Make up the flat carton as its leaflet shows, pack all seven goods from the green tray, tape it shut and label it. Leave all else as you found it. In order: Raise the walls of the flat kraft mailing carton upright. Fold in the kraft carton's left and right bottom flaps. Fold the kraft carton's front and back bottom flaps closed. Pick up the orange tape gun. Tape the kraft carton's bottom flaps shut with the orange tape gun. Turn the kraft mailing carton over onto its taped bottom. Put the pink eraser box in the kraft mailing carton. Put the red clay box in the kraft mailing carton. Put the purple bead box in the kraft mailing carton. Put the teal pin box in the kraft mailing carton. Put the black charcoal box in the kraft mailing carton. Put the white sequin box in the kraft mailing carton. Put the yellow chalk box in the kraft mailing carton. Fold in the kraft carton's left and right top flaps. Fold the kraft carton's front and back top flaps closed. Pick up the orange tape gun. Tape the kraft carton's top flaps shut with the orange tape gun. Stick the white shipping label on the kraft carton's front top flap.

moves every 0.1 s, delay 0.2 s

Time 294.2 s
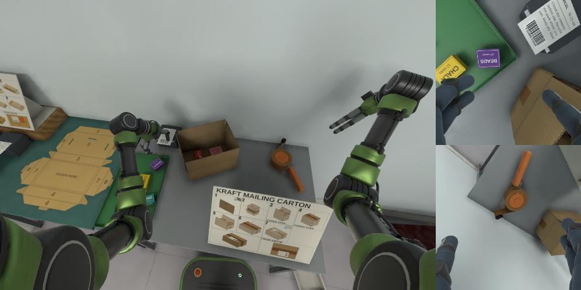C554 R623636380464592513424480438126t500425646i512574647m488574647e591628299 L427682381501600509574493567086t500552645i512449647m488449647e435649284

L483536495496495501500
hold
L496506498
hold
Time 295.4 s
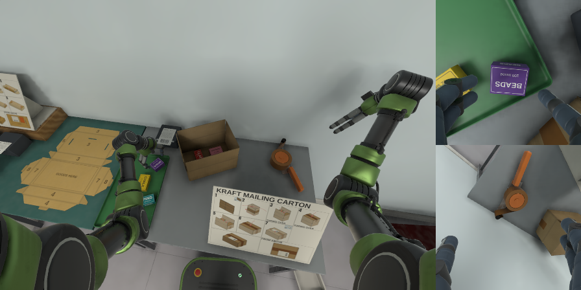C554 R623636380464592513424480438126t500425646i512574647m488574647e591628299 L417709379500600500566500575076t500547645i512453647m488453647e433648284

L500519499t500495500i500505500m500505500
Lt500495500i500505500m500505500
Lt500495500i500505500m500505500
Lt500495500i500505500m500505500
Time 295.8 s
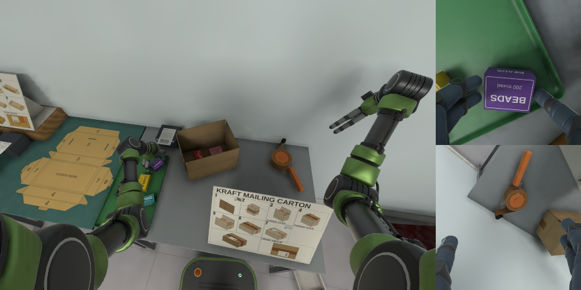C554 R623636380464592513424480438126t500425646i512574647m488574647e591628299 L417718379500600500566500575065t500541645i512459647m488459647e433648284

Lt500495500i500505500m500505500
Lt500501500i500501500m500501500
Lt500497500i500503500m500503500
Lt500492499i500505499m500505499
Lt500488498i500507499m500507499
L500497499i500507499m500507499
L500483499i500509499m500509499
L501466499
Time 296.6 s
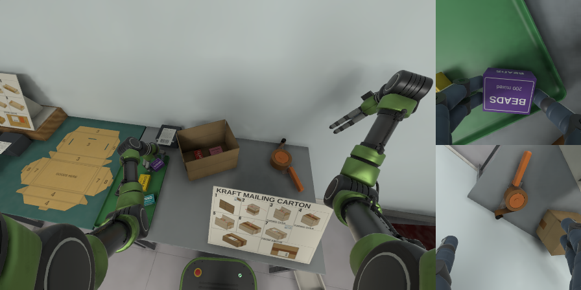C554 R623636380464592513424480438126t500425646i512574647m488574647e591628299 L417718379500600500566500575055t500536645i512463647m488463647e433648284

L506450498500502499500
L511439498500504499500
L519432497499506498500
L525427497499508498500
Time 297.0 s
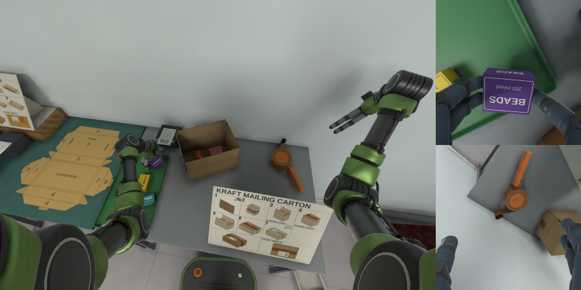C554 R623636380464592513424480438126t500425646i512574647m488574647e591628299 L418708379500600500567499574055t500535645i512464647m488464647e433649283

L532425497499510497500
L538426497499511497500
L545430497499512498500
L553437498500513498500
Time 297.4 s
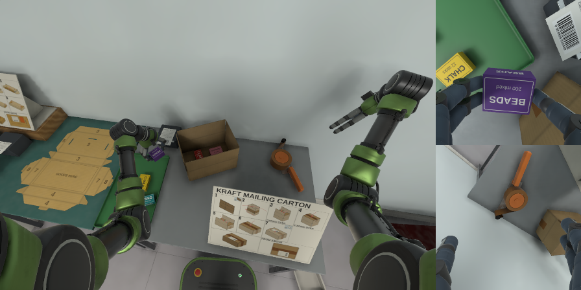C554 R623636380464592513424480438126t500425646i512574647m488574647e591628299 L426685378502600500573498568055t500535645i512464647m488464647e435648285

L562448500500514499500
L570459502500514500500
L577472503500514501500
L581482504500513501500
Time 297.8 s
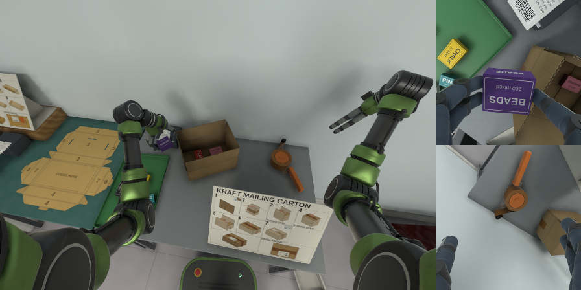C554 R623636380464592513424480438126t500425646i512574647m488574647e591628299 L441667378504600500581497559055t500535645i512464647m488464647e438646290

L582493504501513501500
L582501505501512501500
L578513504501511501500
L571524503501510501500
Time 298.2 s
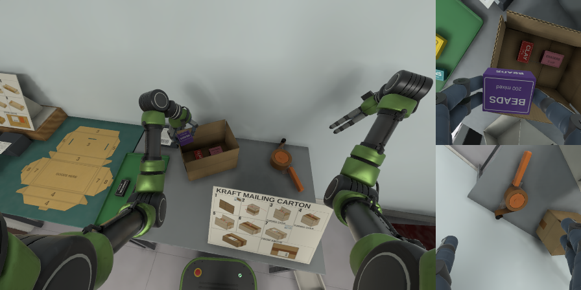C554 R623636380464592513424480438126t500425646i512574647m488574647e591628299 L466660380502600499589499546055t500535645i512464647m488464647e447643295

L558541502501508501500
L544555501
L531569500
L522576500501501499500
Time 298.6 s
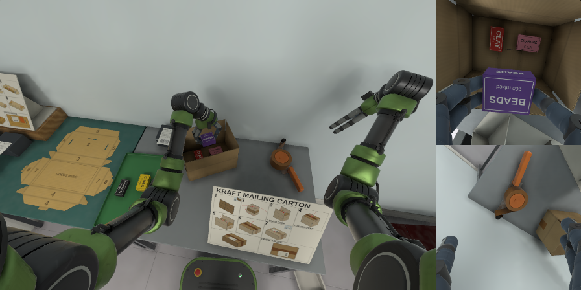C554 R623636380464592513424480438126t500425646i512574647m488574647e591628299 L490667382500600500594500535055t500535645i512464647m488464647e456642297

L516578499
L513576499
L509568499
L506559499
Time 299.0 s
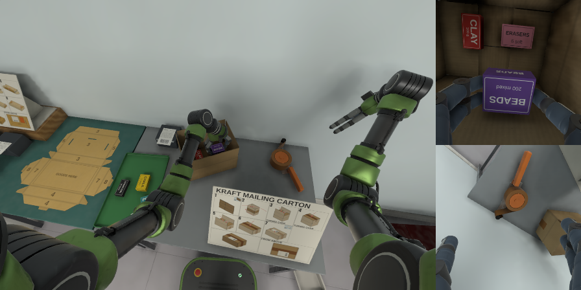C554 R623636380464592513424480438126t500425646i512574647m488574647e591628299 L499690383500600500594500533055t500535645i512464647m488464647e459643294

L502550499
L500541499
L499527499
L498514498
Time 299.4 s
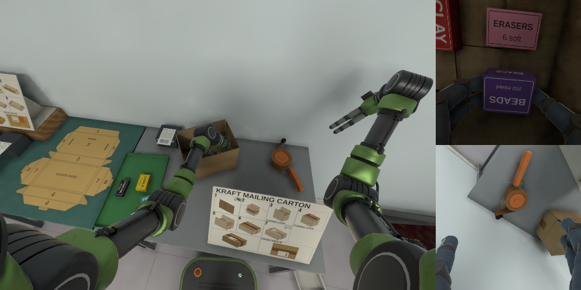C554 R623636380464592513424480438126t500425646i512574647m488574647e591628299 L502712383500600500594500533055t500535645i512464647m488464647e460642295

hold
hold
hold
hold
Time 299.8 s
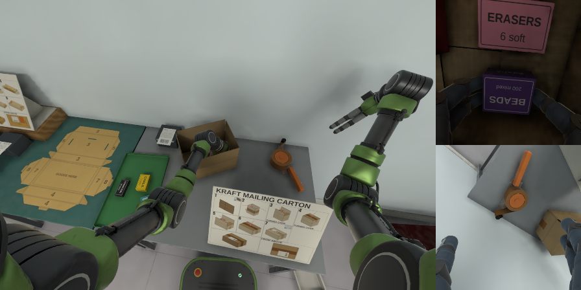C554 R623636380464592513424480438126t500425646i512574647m488574647e591628299 L502717382500600500594500533055t500535645i512464647m488464647e460641296

hold
hold
hold
L499498499
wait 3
Lt500493499i500506499m500506499
L499495499t500498500i500502500m500502500
L498478499t500501500i500499500m500499500
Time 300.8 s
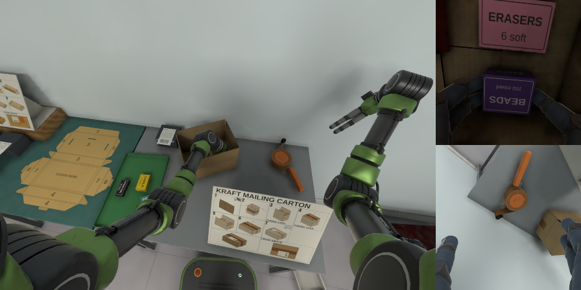C554 R623636380464592513424480438126t500425646i512574647m488574647e591628299 L502717382500600500594500533055t500535645i512464647m488464647e460641296

L497458499t500502500i500498500m500498500
L493440499t500503500i500497500m500497500
L488429498t500504500i500496500m500496500
L483422497t500508500i500493500m500493500
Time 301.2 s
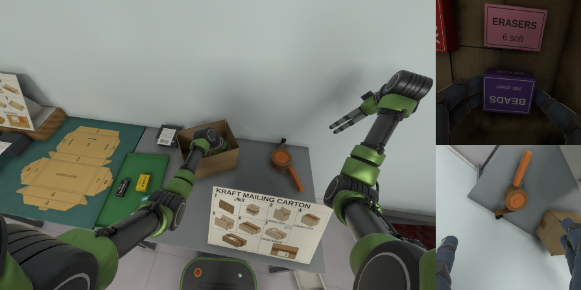C554 R623636380464592513424479438126t500425646i512574647m488574647e591628299 L501707382500600501594499533060t500538645i512462647m488462647e459643293

L478419496i500495500m500495500
L472421494500497500500
L465428490500493498500
L454442481500485496500
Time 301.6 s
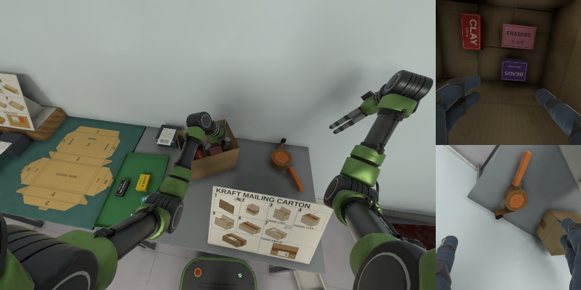C554 R623636380464592513424479438126t500425646i512574647m488574647e591628299 L495682382501600501594499533072t500545645i512456647m488456647e457644293

L442458473500478494500
L432475465501471492500
L426489459501466490500
L424502456500463489500
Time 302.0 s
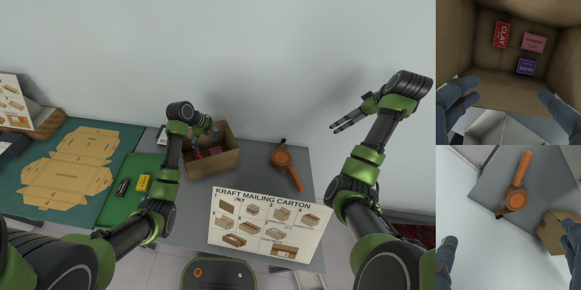C554 R623636380464592513424479438126t500425646i512574647m488574647e591628299 L482667376505600502587495548073t500546645i512456647m488456647e452646289

L424511454500462488500
L427521454499462488500
L430528454498462489500
L434536455497462489500
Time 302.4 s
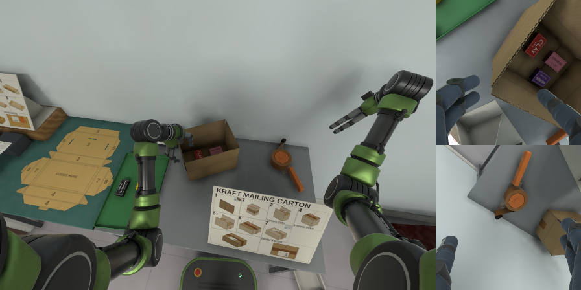C554 R623636380464592513424480438126t500425646i512574647m488574647e591628299 L456668361517598508555484582073t500546645i512456647m488456647e444655265

L437542456496462489500
L441548457495463490500
L445550458495464490500
L450549460495466491500
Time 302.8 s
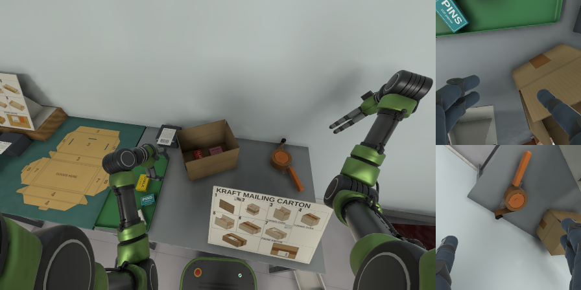C554 R623636380464592513424480438126t500425646i512574647m488574647e591628300 L438679349525596513520482596073t500546645i512456647m488456647e445657249

L455547462496468492500
L460543465496471493500
L466538470497475494500
L477526479498483496500
